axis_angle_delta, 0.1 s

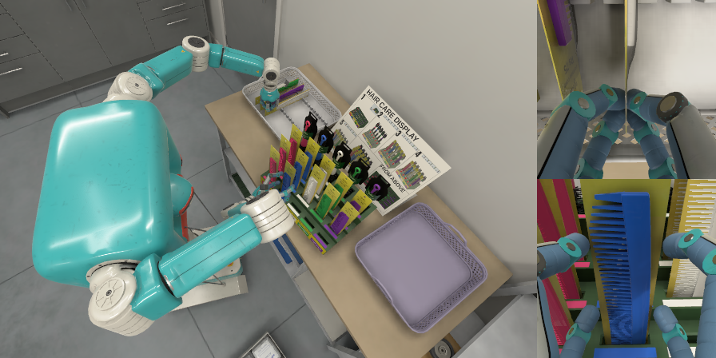R 454 28 147, 90 41 -13, 20 -68 -71, 71, tips 0 -43 123, 42 0 123, 0 41 123, -41 0 123. L 509 476 50, 0 0 -100, 90 -43 0, 0, tips 0 6 123, 7 0 123, 0 -7 123, -7 0 123. Base. Camera 276 -353 981, 14 44 -89, 97 -23 4

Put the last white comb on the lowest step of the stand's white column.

right position: -1.6 -0.8 0.2; rotation: 0.85 0.52 0.00 0.6; gripper: 8.4; thumb: 0.0 -0.6 0.0; index: 0.6 0.0 0.0; middle: 0.0 0.7 0.0; ring: -0.6 0.0 0.0
left position: 0.1 0.0 1.8; gripper: 0.0; thumb: 0.0 -2.2 -1.6; index: -2.8 0.0 -2.3; middle: 0.0 2.7 -2.3; ring: 2.8 0.0 -2.4
base: 0.0 0.0 0.0
